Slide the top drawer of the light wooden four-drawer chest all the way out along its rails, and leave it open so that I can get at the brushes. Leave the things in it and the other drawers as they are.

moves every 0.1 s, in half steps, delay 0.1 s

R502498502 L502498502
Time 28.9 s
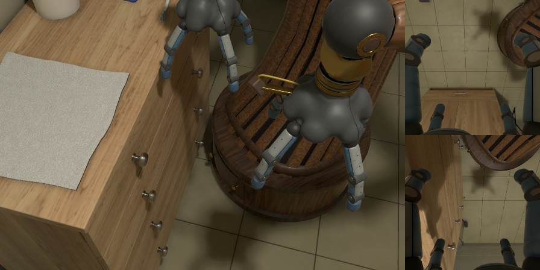C553 R500667430500600500550500413195t500390679i609500679m500609679r391500679e561610513 L544653353500600500451500587195t500610679i610500679m500390679r390500679e644589382

Re491504505
Re478510512
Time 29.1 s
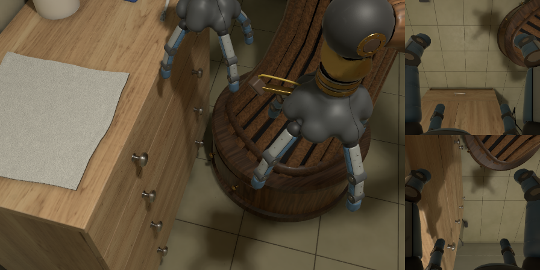C553 R500667430500600500550500413195t500390679i609500679m500609679r391500679e561610513 L544653353500600500451500587195t500610679i610500679m500390679r390500679e644589382

R499500504e471512517
Re469510517
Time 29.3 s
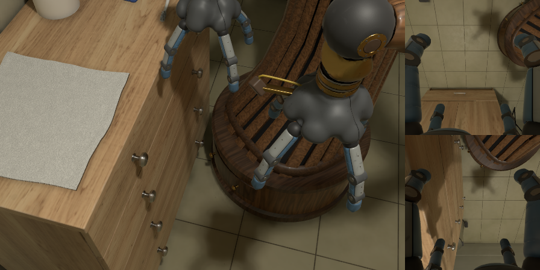C553 R500667430500600500550500413195t500390679i609500679m500609679r391500679e557612516 L545653353500600500451500587195t500610679i610500679m500390679r390500679e644589382

Re469510515 L499500504t500497500i497500500m500503500r503500500
R502494502498500500500 L495506505501500504500t500492500i491500500m500509500r509500500
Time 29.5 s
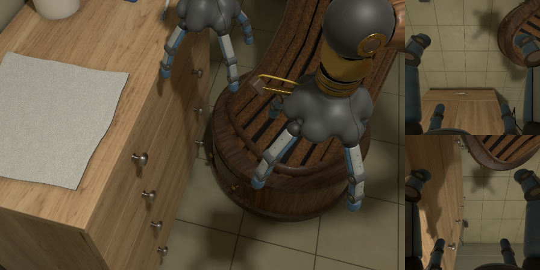C553 R500667430500600500550500413195t500390679i609500679m500609679r391500679e556612517 L544653353500600500451500587195t500610679i610500679m500390679r390500679e644589382

R500490502496502499500 L491514507505498509500t500488500i488500500m500512500r512500500
R502482502494504499500 L486526508507496515500t500490500i489500500m500511500r511500500
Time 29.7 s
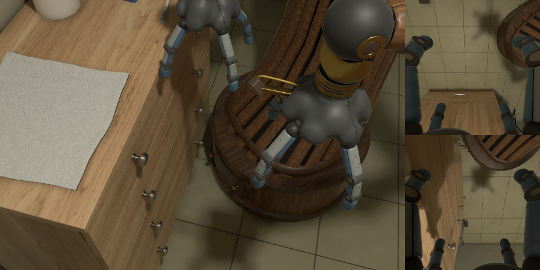C553 R500667430500600500549500413195t500390679i609500679m500609679r391500679e554613518 L543655353498600501450498587187t500604679i603500679m500397679r397500679e644590383

R501474504494504501500 L480538513510494522500t500492500i489500500m500511500r511500500
R501468504491504503500 L473546516511494528500t500495500i489500500m500511500r511500500e514514547
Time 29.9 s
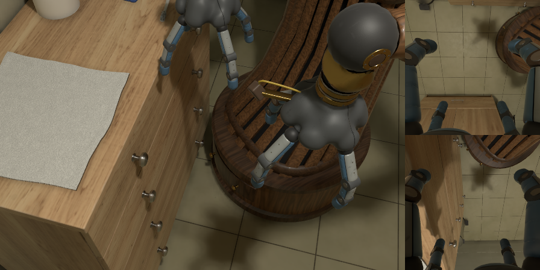C553 R500664430500600497548498412195t500390679i609500679m500609679r391500679e555613518 L541658354491600505449491586173t500597679i596500679m500404679r404500679e645591386

R501464504491506503500 L469550517513494533500t500495500i489500500m500511500r511500500e512514549
R501462504492506501500e498502512 L466552519515492533500t500494500i489500500m500511500r511500500e506518550
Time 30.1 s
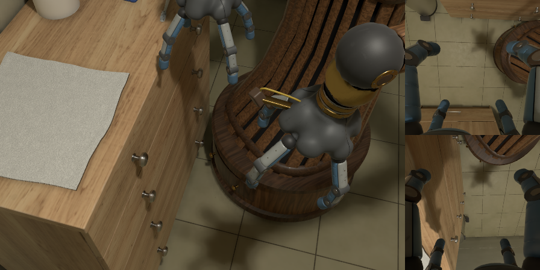C553 R500661430499600494546495412195t500390679i609500679m500609679r391500679e556613519 L538664356480598509449482584163t500593679i589500679m500411679r411500679e646593391

R501462504490506500500e480508521 L462550518515492533500t500492500i489500500m500511500r511500500e500520547
R499460504489506502500e478510525 L460548518515492533500t500492500i489500500m500511500r511500500
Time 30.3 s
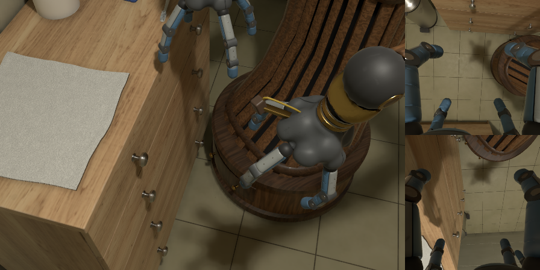C553 R500657430498600490544492411195t500390679i609500679m500609679r391500679e557613520 L533670358468594514449470581152t500589679i583500679m500417679r417500679e646595397

R501460504491506503500e482508519 L458548519515494533500t500491500i488500500m500512500r512500500
R501462504491506503500e490504510 L456546519515494533500t500491500i488500500m500512500r512500500
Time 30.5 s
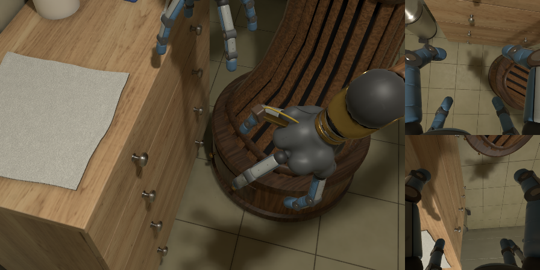C553 R500652430497599486542489410195t500390679i609500679m500609679r391500679e555614523 L528675360457588518451460577140t500584679i576500679m500424679r424500679e646597401

R502464502492504501500e492502511 L454544519515492533500t500491500i488500500m500512500r512500500
R502468502492502501500e488502510 L454542519515492533500t500491500i488500500m500512500r512500500
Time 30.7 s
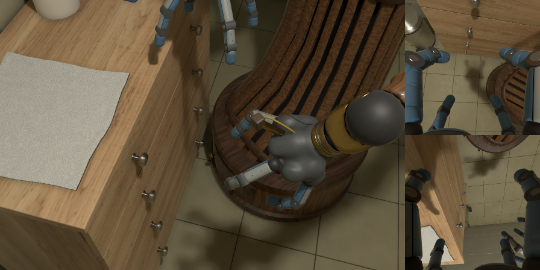C553 R500648430496599483540486409195t500390679i609500679m500609679r391500679e554614525 L523680362446581522455450574127t500578679i569500679m500431679r431500679e644600405

R499472504494502501500e488502510 L452538522515492533500t500491500i488500500m500512500r512500500
R501480504496502501500e493502505 L447536523513492533500t500489500i488500500m500512500r512500500
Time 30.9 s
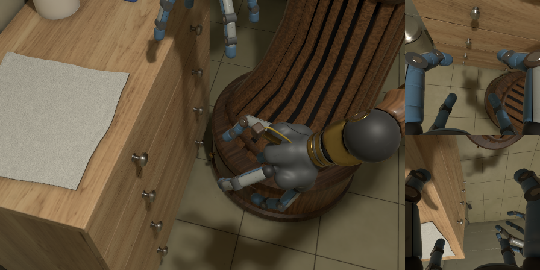C553 R500645430495598481540484410195t500390679i609500679m500609679r391500679e553614526 L517685363436572525460440569114t500572679i562500679m500438679r438500679e640602408

R500488502498502502500 L446532521513492531500t500488500i487500500m500513500r513500500
R500494502 L444530521515492531500t500488500i487500500m500513500r513500500
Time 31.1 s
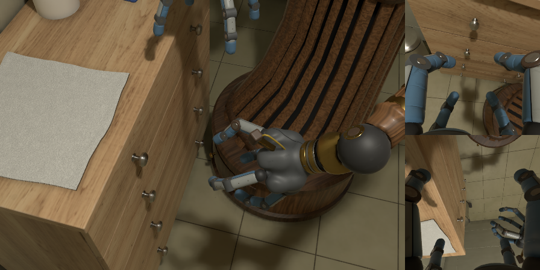C553 R500643430495598479539483409195t500390679i609500679m500609679r391500679e553614527 L511688366426562526466432565100t500566679i555500679m500445679r445500679e635605412

L442526520515494531500t500487500i494500500m500506500r506500500
L442522520513494531500t500487500i494500500m500506500r506500500
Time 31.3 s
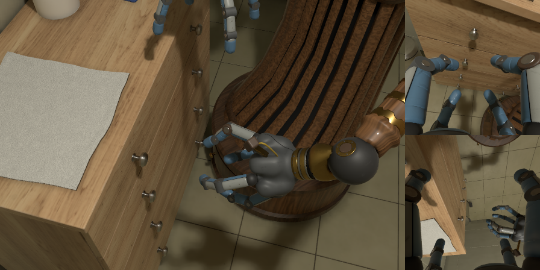C553 R500642430494598479539483409195t500390679i609500679m500609679r391500679e553614527 L504691368419551528473424559085t500558679i547500679m500453679r453500679e628609415

L442518520513492531500t500487500
L444514521513492529500t500495498i488500497m500512497r512500497
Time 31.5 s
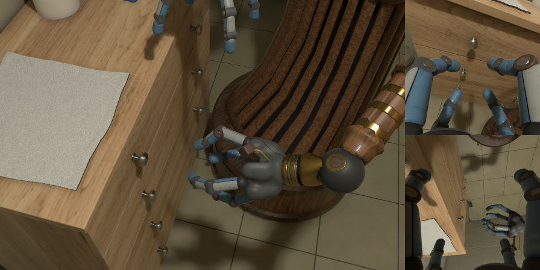C553 R500642430494598479539483409195t500390679i609500679m500609679r391500679e553614527 L497693370413540528481419555074t500549679i545500679m500455679r455500679e619612418

L446510519512494526500t500498500i499500500m500501500r501500500
R502498502 L453506514510496522500t500498500i501500500m500499500r499500500
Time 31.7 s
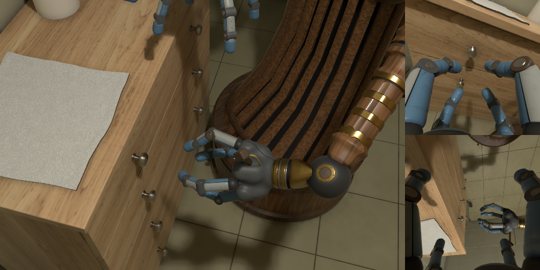C553 R500642430494598479539483409195t500390679i609500679m500609679r391500679e553614527 L491694372408528527489414550065t500545678i539500678m500461678r461500678e610615421

L461504514509496518500
L474502512506496511500
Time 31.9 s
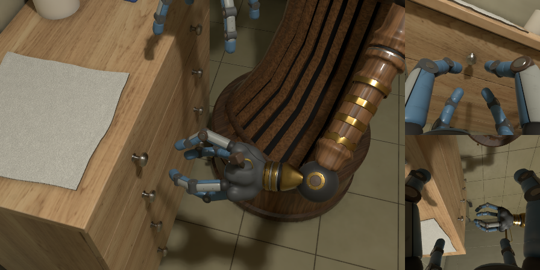C553 R500642430494598479539483409195t500390679i609500679m500609679r391500679e553614527 L485695373406519527495411546066t500544679i541500679m500459679r459500679e599616422

L485498507503498507500
L495498505
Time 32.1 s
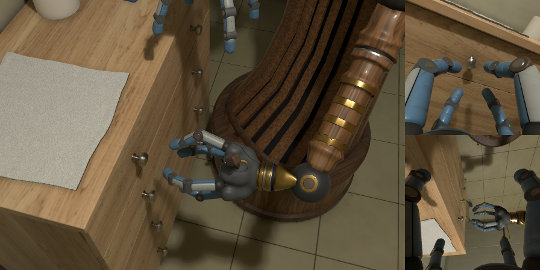C553 R500642430494598479539483409195t500390679i609500679m500609679r391500679e553614527 L483695374404514526499410544066t500543679i542500679m500458679r458500679e590617424

hold
hold
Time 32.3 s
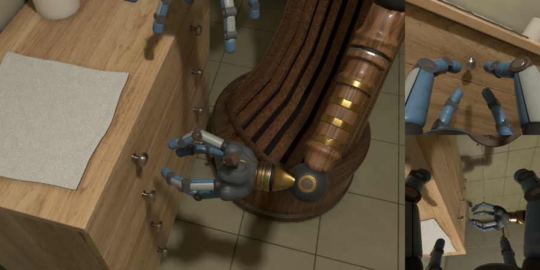C553 R500642430494598479539483409195t500390679i609500679m500609679r391500679e553614527 L482695374404514526499410544066t500543679i542500679m500458679r458500679e590617424

hold
hold
hold
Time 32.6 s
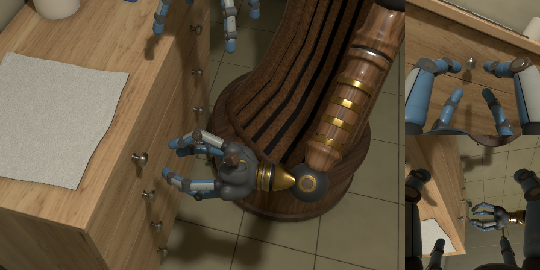C553 R500642430494598479539483409195t500390679i609500679m500609679r391500679e553614527 L482695374404514526499410544066t500543679i542500679m500458679r458500679e590617424

R501498506 L501496504
hold
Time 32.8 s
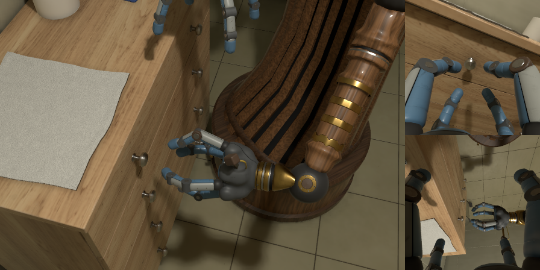C553 R500642430494598479539483409195t500390679i609500679m500609679r391500679e553614527 L482695374404514526499410544066t500543679i542500679m500458679r458500679e591617424

hold
hold
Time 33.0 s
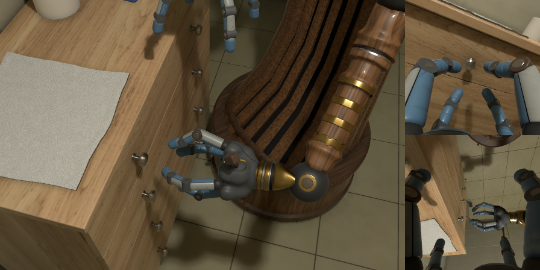C553 R500642430494598479539483409195t500390679i609500679m500609679r391500679e553614527 L482695374404514526499410544066t500543679i542500679m500458679r458500679e591617424

hold
L483500503t500497500i498500500m500503500r502500500
L465504504t500495500i495500500m500505500r505500500
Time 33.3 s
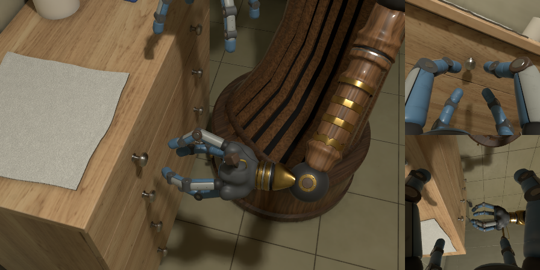C553 R500642430494598479539483409195t500390679i609500679m500609679r391500679e553614527 L482695374404514526499410544066t500543679i542500679m500458679r458500679e591617423

L446506509t500495500
L437506513t500495500i495500500m500505500r505500500
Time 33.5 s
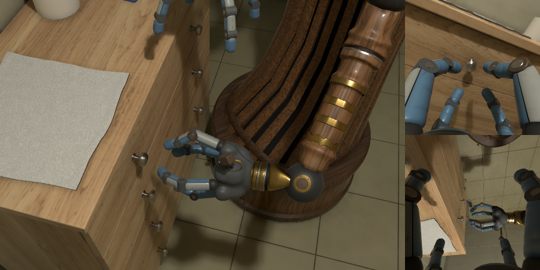C553 R500642430494598479539483409195t500390679i609500679m500609679r391500679e553614527 L479695375404514526499410544061t500540679i541500679m500460679r459500679e584617425

L439502514t500498499i497500499m500503499r503500499
L447498513t500491497i487500495m500513495r513500495
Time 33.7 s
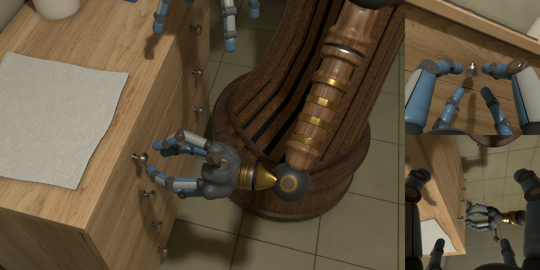C553 R500642430494598479539483409195t500390679i609500679m500609679r391500679e553614527 L472696376404513526499410544055t500537679i538500679m500462679r462500679e575616425

L463498512t500498499i498500499m500502499r502500499
L476498508t500494498i491500497m500509497r509500497
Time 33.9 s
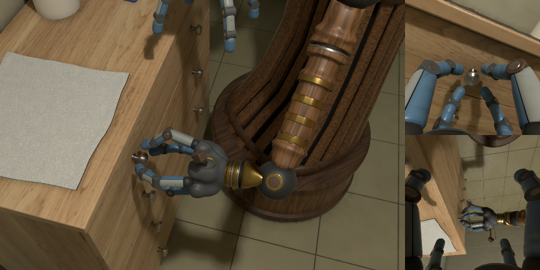C553 R500642430494598479539483409195t500390679i609500679m500609679r391500679e553614527 L466696377404514526499410544049t500535678i534500677m500466677r466500677e570615425

Lt500503502i505500503m500495503r495500503
Lt500499500i498500500m500502500r502500500
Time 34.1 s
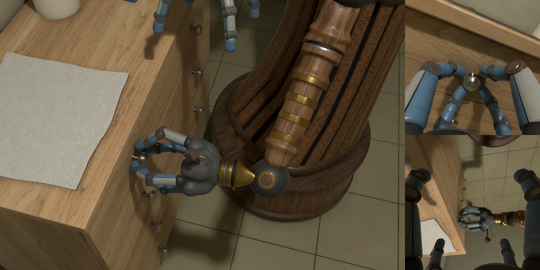C553 R500642430494598479539483409195t500390679i609500679m500609679r391500679e553614527 L463696378404514526499410544043t500532677i531500676m500469676r469500676e568615425

Lt500494498i492500497m500508497r508500497
Lt500485493i478500489m500522489r522500489
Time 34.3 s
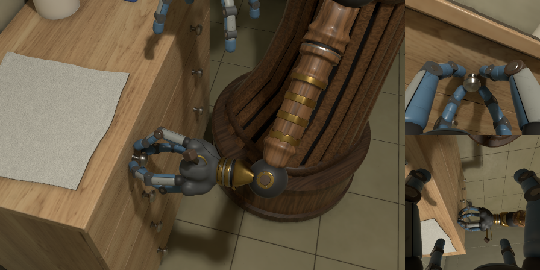C553 R500642430494598479539483409195t500390679i609500679m500609679r391500679e553614527 L463696378404514526499410544043t500532677i531500677m500469677r469500677e568615425

Lt500479489i470500483m500530483r530500483
hold
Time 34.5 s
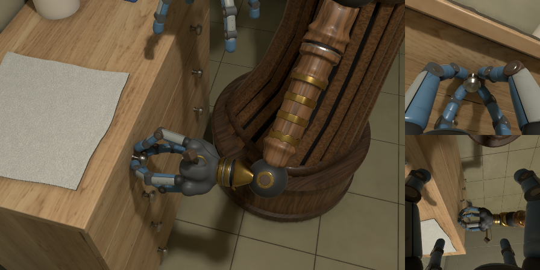C553 R500642430494598479539483409195t500390679i609500679m500609679r391500679e553614527 L462697378404514526499410544031t500525675i525500675m500475675r475500675e568615425

L502496502m500526484
hold
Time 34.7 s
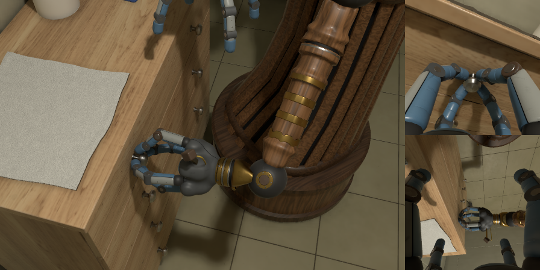C553 R500642430494598479539483409195t500390679i609500679m500609679r391500679e553614527 L462697378405514526499410544027t500522674i524501674m500476675r476501674e568615425

hold
L510496502i475499485r525499485
L519496497
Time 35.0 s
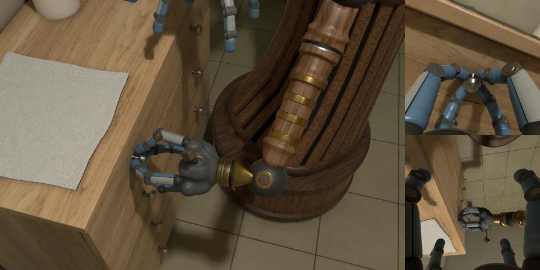C553 R500642430494598479539483409195t500390679i609500679m500609679r391500679e553614527 L462697378405514526499410544027t500522674i524501674m500476675r476501674e568615425

L534496494e512502502
L555496489
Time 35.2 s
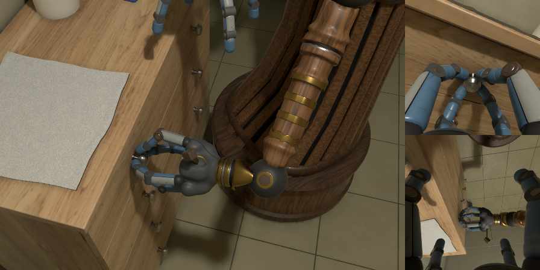C553 R499642430495598479539483409195t500390679i609500679m500609679r391500679e553614527 L463696378405514526499410544027t500522674i524500675m500475675r476500675e568615425

L574496482
L591498477
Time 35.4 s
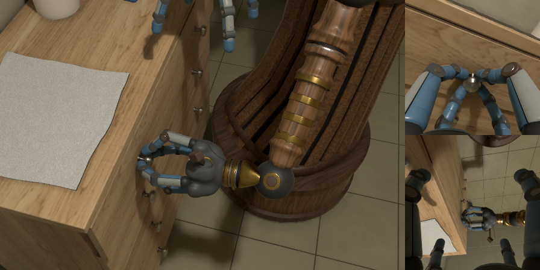C553 R499642430495598479539483409195t500390679i609500679m500609679r391500679e553614527 L467696377405514526499410544027t500522674i524500675m500475675r477500675e570615426

L604498473
L608496474
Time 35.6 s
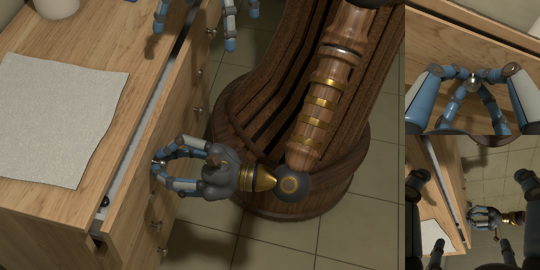C553 R500642430494598479539483409195t500390679i609500679m500609679r391500679e554614527 L479697373405514526499410544027t500522674i524500675m500475675r476500675e579616425

L610496472
L608498474
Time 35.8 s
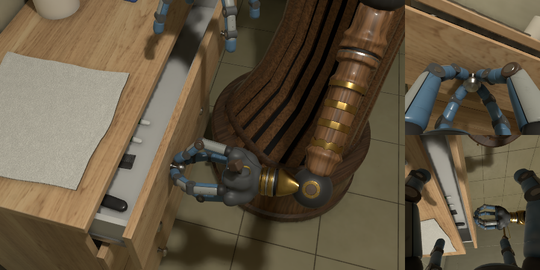C553 R500642430494598479539483409195t500390679i609500679m500609679r391500679e553614527 L487696371405515526498410544027t500522674i524500675m500475675r476500675e583617424

L597498476
L585496480
